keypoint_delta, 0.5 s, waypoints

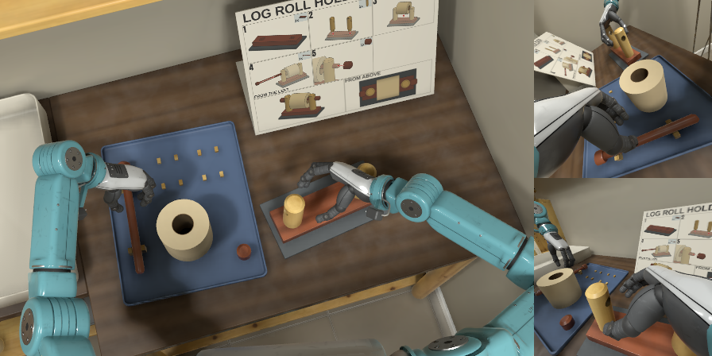R 96 1255 408, -67 69 -29, -40 0 92, 62, tips 15 8 125, 21 86 126, 4 86 125. L -269 1275 407, -8 98 -20, -91 -15 -39, 33, tips 15 -23 124, 21 -71 125, 4 -71 126. Base. Camera 1370, 0 94 34, 100 0 0

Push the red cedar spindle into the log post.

R500500500502500497498500505t500500500i500500500m500500500 L543531508424472559415495536t500500500i500500500m500500500
